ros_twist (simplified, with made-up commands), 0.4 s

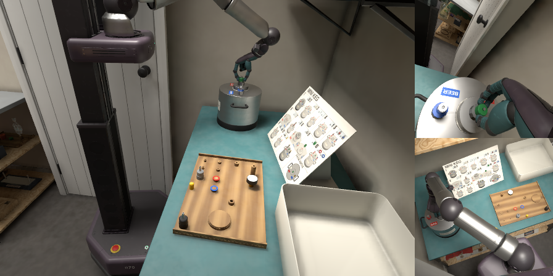R 567 202 1026, 0 0 -100, -82 57 -1, 17, tips 14 30 124, 24 62 125, 7 63 124, -10 42 56, -22 42 51. Base. Camera 285 -992 1394, 9 85 -51, 100 -8 4

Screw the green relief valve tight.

twist: {linear: {x: 0.001, y: 0.002, z: 0.000}, angular: {x: 0.01, y: -0.01, z: -2.01}}
gripper: {position: 0.003}
thumb: {thumb_x: 0.003, thumb_y: 0.000, thumb_z: 0.001}
index: {index_x: 0.000, index_y: 0.000, index_z: 0.000}
middle: {middle_x: 0.000, middle_y: 0.000, middle_z: 0.000}
ring: {ring_x: 0.000, ring_y: 0.000, ring_z: 0.000}
little: {little_x: 0.000, little_y: 0.000, little_z: 0.000}
cmd_vel: {linear: {x: 0.000, y: 0.000}, angular: {z: 0.000}}
